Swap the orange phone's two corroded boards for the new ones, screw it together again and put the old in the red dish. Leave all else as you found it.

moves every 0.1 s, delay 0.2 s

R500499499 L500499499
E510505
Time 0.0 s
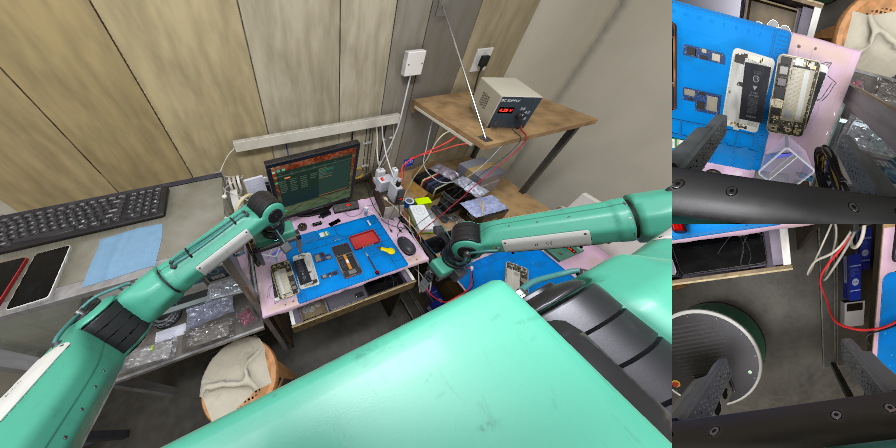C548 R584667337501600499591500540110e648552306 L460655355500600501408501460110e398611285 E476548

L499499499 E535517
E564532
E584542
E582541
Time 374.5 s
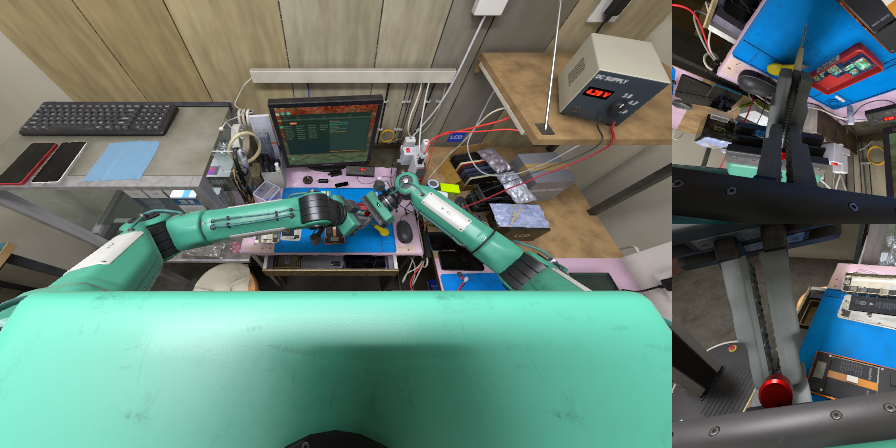C560 R515663338424549457451501587006e614628289 L525652344562571534452500588005e400617309 E500560

hold
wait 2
R500500499
R501502500
R504505502
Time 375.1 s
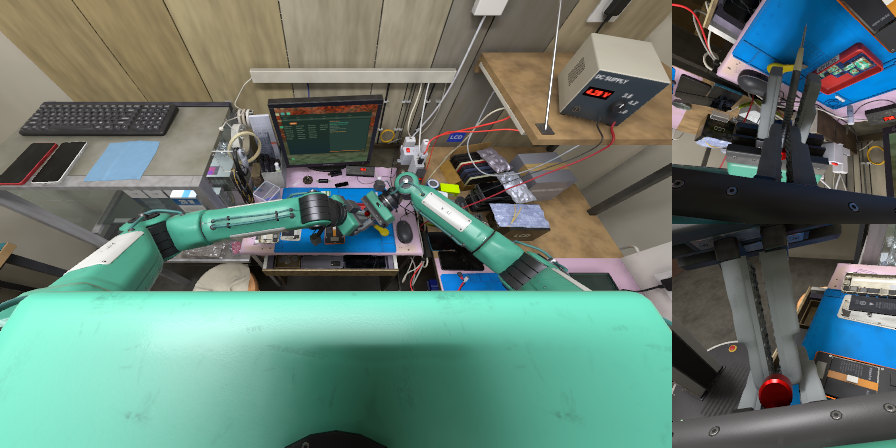C560 R515663338424549457451501587022e614628289 L525652344562571534452500588005e400617309 E500560

R508508503 L500501499500504501500
R510511505 L501504497500511504500
R514507501 L501508496501519508500
R518497494 L501512495503528512500
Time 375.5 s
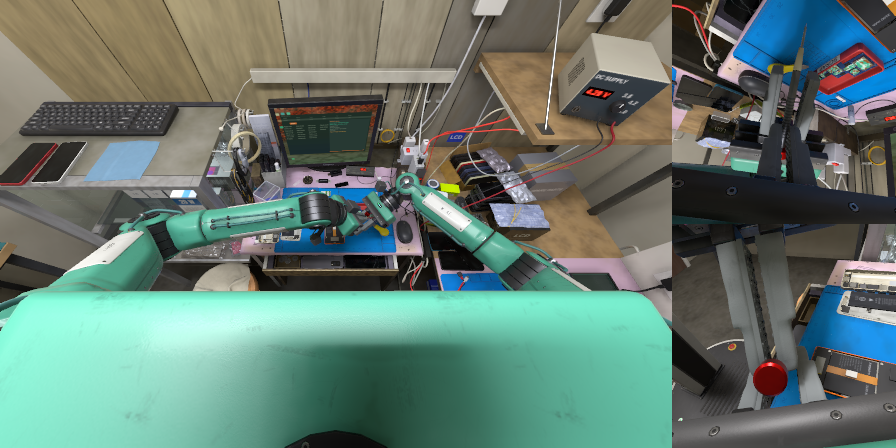C560 R518666340424549457451501587022e615628289 L526652344562572531456500590005e400614311 E500560

R526487487 L501514494505534514500
R533482481 L501515493506537514500
R536480479 L501516493508539513500
R535480480 L499518495510540513500
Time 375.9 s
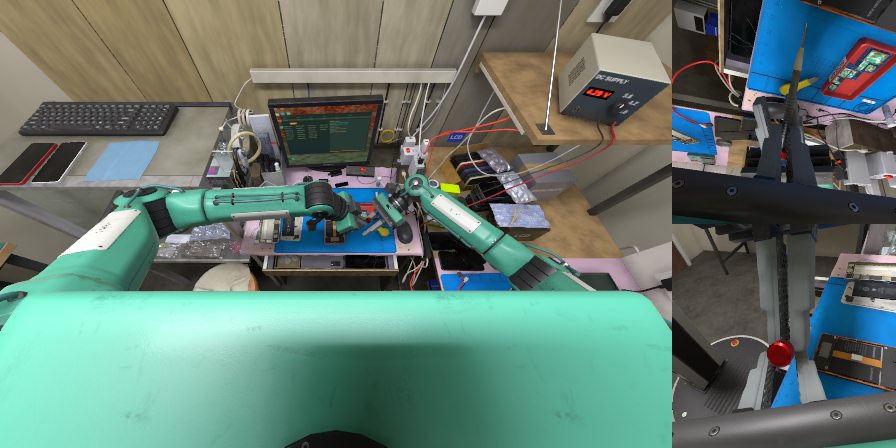C560 R527664337424549457451501587022e624625283 L526658342557581510498490599005e404600323 E500560

R530482484 L499518495510541513500
R522488487500500500500 L499516495508540513500
R513492492 L498516495506541514500
R505495496 L498516497506541515500e542486514
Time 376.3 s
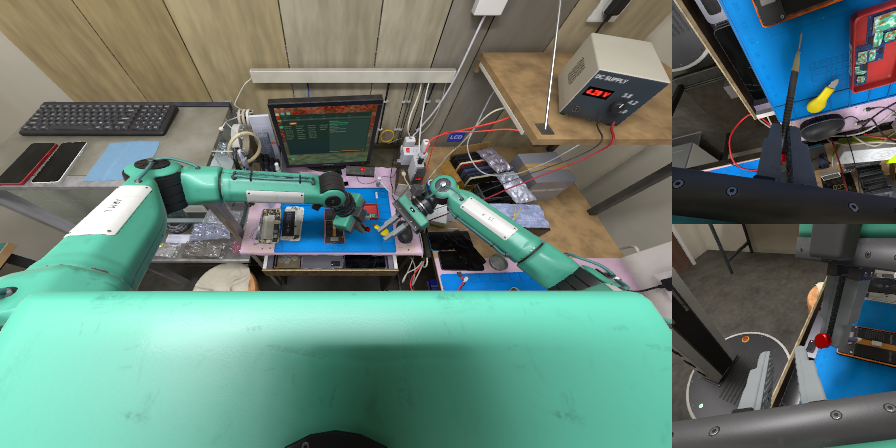C560 R541657330424549457452501587022e635619275 L526665340541591492555482582005e415592331 E500560

Re497503500 L498516498508539514500e542487512
L497516499510539513500e540488509
L497519499510535511500
L498524500509527508500
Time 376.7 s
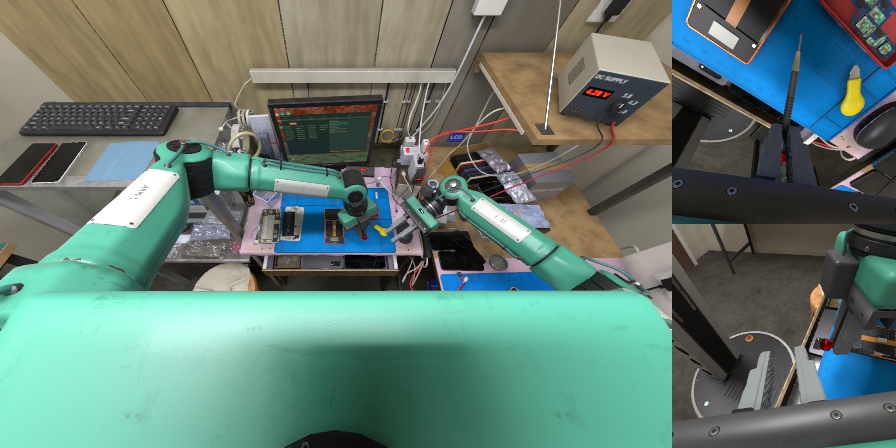C560 R543655328424549457452501588022e636618274 L525673339514598486593492535005e432587336 E500560

L499527500506517504500
L499529500504509502500
L499525499
L499518498
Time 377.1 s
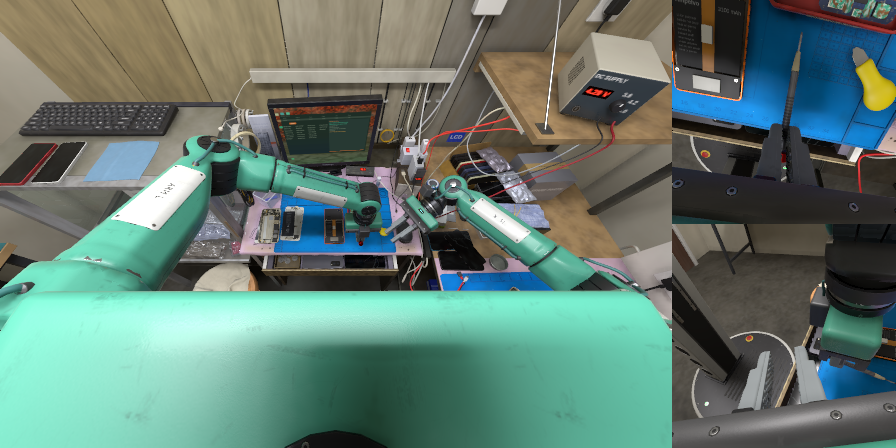C560 R543655328424549457452501587022e635618274 L525684340500600494600500500005e441590335 E500560

L499511499500500499518
hold
L499501500499500500500
hold
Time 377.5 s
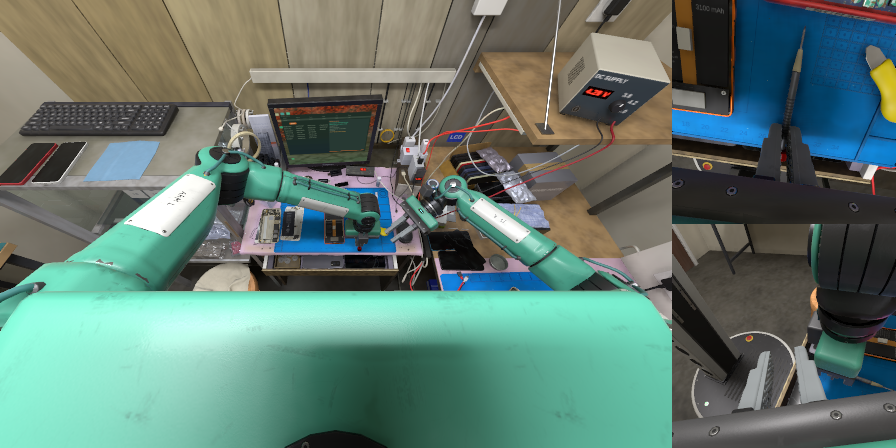C560 R543655328424549457452501587022e635618274 L525691340500600496600500499024e442593334 E500560

hold
hold
L499488499
L498477500
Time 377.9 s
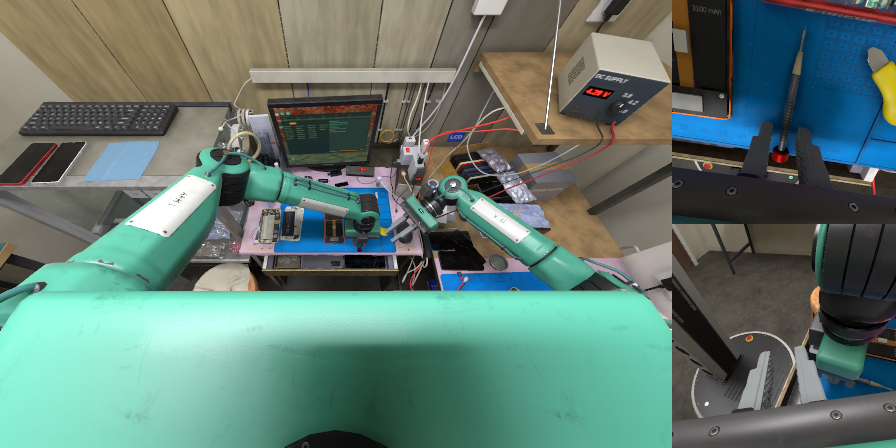C560 R543655328424549457452501587022e635618274 L525691340499600495600500499024e442593334 E500560

L494466503e490478508
L487462506e483475508
L478460512e475474507
L472464516e471475505
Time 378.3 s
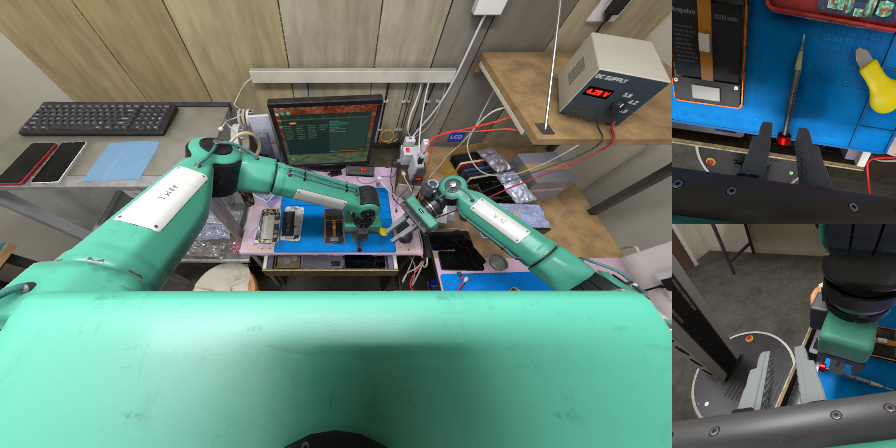C560 R543655328424549457452501587022e635618274 L522679341499600496600500499024e437585336 E500560

L467465518e468474503
L468467518
L470468517
L473472514
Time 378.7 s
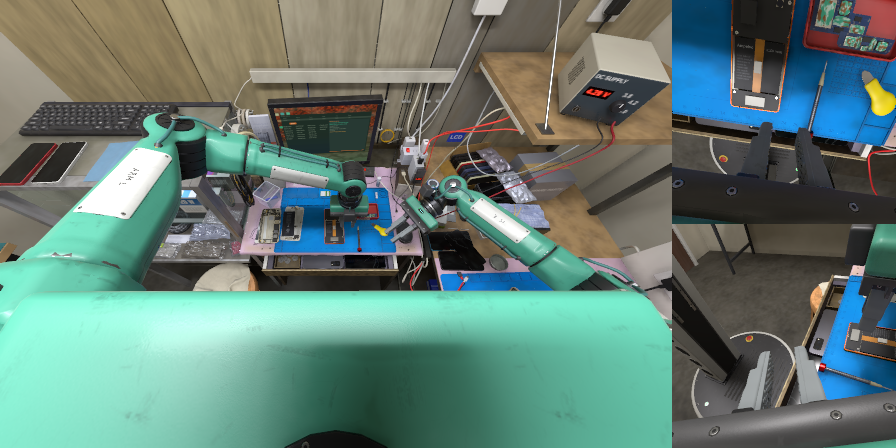C560 R543655328424549457452501588022e636618274 L510664349500600496600500499024e424574338 E500560

L478477512
L485484508
L491491504
hold
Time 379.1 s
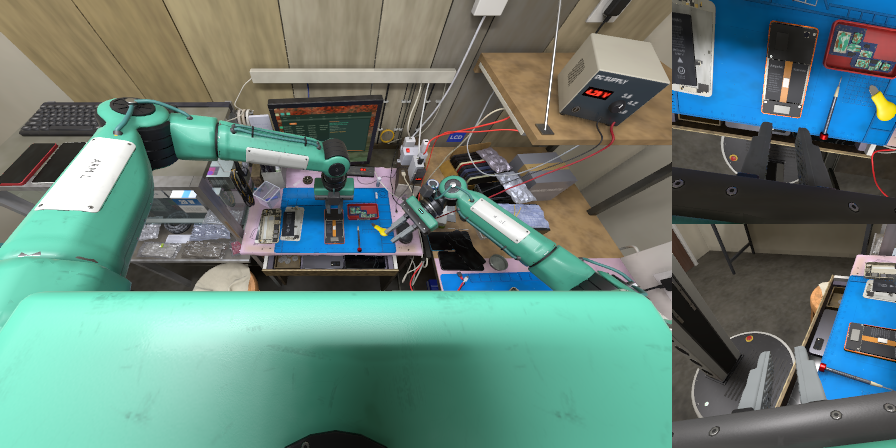C560 R543656328424549457452501587022e636618274 L501654354500600495600500499024e415568337 E500560

hold
hold
hold
hold
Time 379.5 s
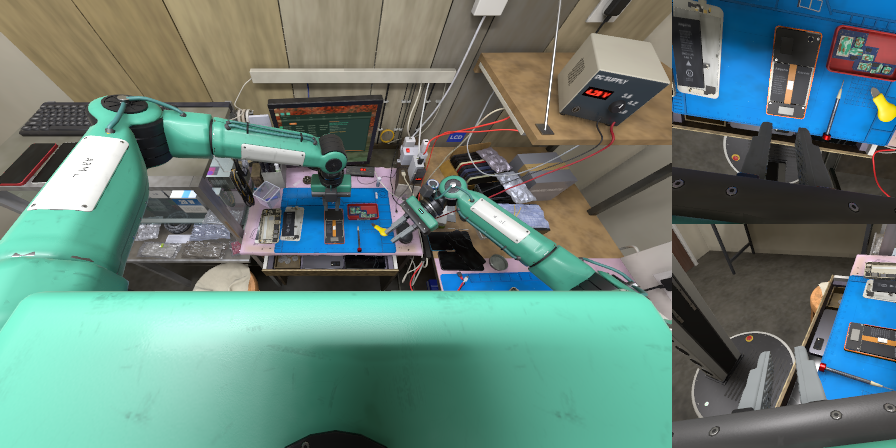C560 R543656328424549457452501587022e636618274 L500654355499600495600501499024e414568337 E500560

L499499499
hold
hold
hold
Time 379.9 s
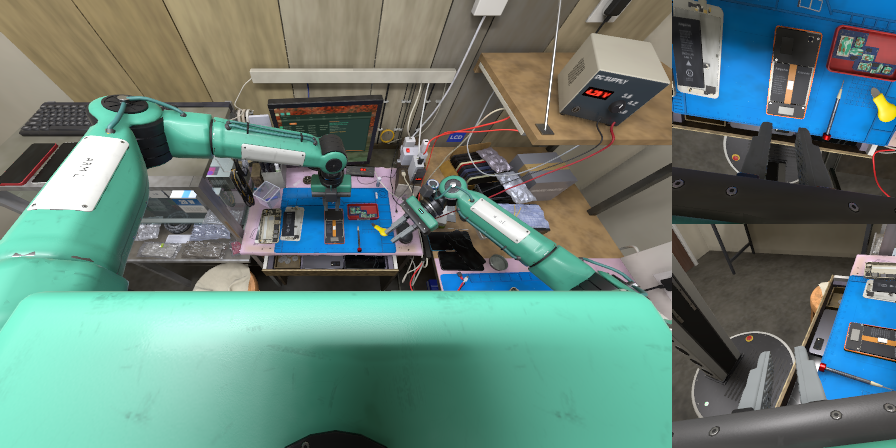C560 R543656328424549457452501587022e636618274 L500654354499600495600501499024e415568337 E500560

hold
hold
hold
hold
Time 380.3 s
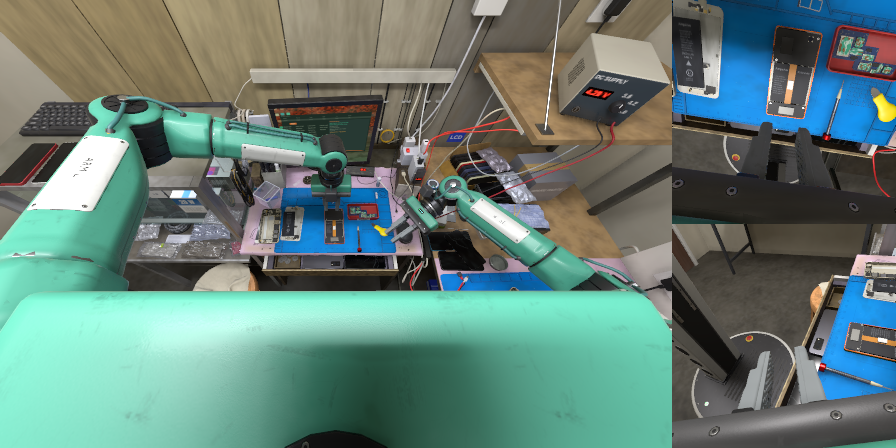C560 R543656328424549457452501587022e636618274 L500654354499600495600501499024e415568337 E500560

done
